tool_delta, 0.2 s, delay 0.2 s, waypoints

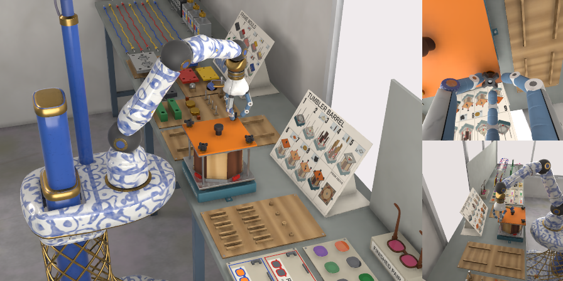R 91 1128 1996, 1 100 0, 45 0 89, 35, tips 0 -26 147, 23 13 146, -21 13 147. Base. Camera 1349, 0 53 85, 100 0 0

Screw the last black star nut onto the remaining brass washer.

R499497501500500500484t500510499i494496500m507496500 B500500500
